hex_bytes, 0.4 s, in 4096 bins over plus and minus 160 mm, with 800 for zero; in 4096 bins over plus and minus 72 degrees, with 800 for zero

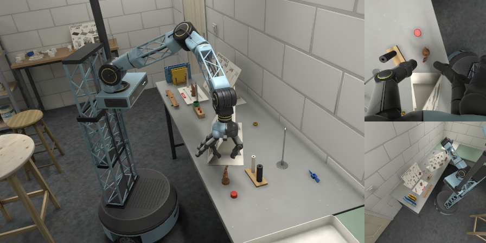R 109 850 1068, -2 100 -9, -98 -1 18, 40, tips 0 -33 176, 30 125 157, 0 30 178, -30 125 157. Base. Camera 1034, -6 52 85, 99 11 0

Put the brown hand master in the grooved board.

7F37EE9FF7FD7FD80CBC7800800800800800800800800800800800800800800800
